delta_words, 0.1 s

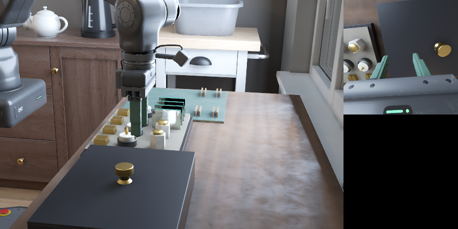R -62 316 866, 0 100 0, -14 0 -99, 52. Base. Camera 464, 0 32 95, 100 -1 0

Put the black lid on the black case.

R left 10 down 4 near 51 tipaway 0
